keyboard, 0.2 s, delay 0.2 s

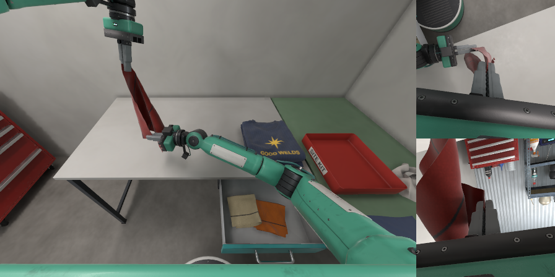R -244 453 460, -97 14 21, -21 0 -98, 2. L -260 185 503, -17 94 -29, -87 0 50, 2. Base. Head 0 45. Camera 1470, 0 71 70, 100 0 0

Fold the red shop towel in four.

R> d9 r3 s1 l2 x2 L> a3 s2 q6 x2
